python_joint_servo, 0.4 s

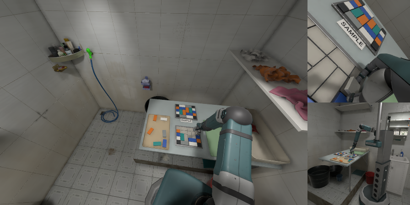R joints -7 64 96 -4 -16, 595 72 887, -18 -19 -96, 91 34 -24, 17, tips 14 24 125, 15 68 125, 6 44 68. Torso joints 840. Base. Camera 8 213 1790, 58 34 -74, 50 -86 0
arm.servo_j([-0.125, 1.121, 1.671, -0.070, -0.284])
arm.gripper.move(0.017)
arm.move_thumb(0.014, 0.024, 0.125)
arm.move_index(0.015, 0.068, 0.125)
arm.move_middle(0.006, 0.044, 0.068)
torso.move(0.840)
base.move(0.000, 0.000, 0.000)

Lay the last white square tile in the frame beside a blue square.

arm.servo_j([-0.124, 1.123, 1.668, -0.069, -0.285])
arm.gripper.move(0.023)
arm.move_thumb(0.014, 0.021, 0.125)
arm.move_index(0.015, 0.074, 0.125)
